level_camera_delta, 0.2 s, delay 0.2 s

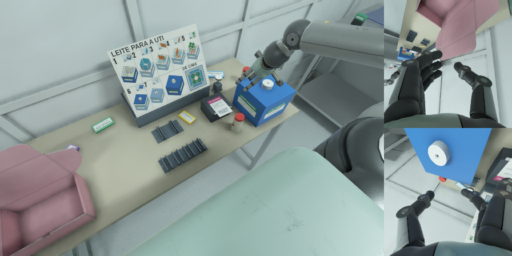R 288 530 660, 12 78 62, -77 47 -44, 54, tips 0 -37 145, 23 98 133, 0 35 147, -23 98 133. L -590 373 40, 24 70 67, -94 0 34, 24, tips 0 21 145, 23 -20 147, 0 -20 147, -23 -20 147. Base. Camera 786, 0 82 57, 100 0 0

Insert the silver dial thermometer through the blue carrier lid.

R476502518493450468499t500500500i500504495m500500500r500504496 L500500500500500500499t500500500i500500500m500500500r500500500 B500500500
